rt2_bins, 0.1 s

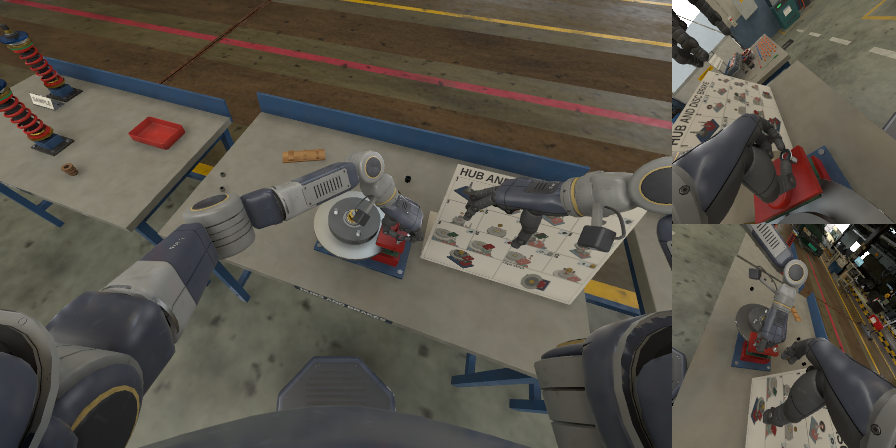R 380 -309 312, 0 0 -100, 70 71 0, 82, tips 15 -2 125, 24 95 126, 6 95 126, -10 40 66, -22 39 59. L 449 -169 147, -1 -5 -100, 35 94 -5, 7, tips 17 -30 107, 18 -61 108, 7 -44 65, -10 -42 58, -22 -41 53. Base. Head 0 57. Camera 103 -2 756, 54 0 -84, 0 -100 0

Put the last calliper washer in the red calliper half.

0 128 128 128 128 128 128 37 128 128 128 128 128 128 128 128 128 128 128 128 128 128 128 128 128 128 128 128 128 255 128 128 128 128 128 128 128 128 128 128 128 128 128 128 128 128 128 128 128 128
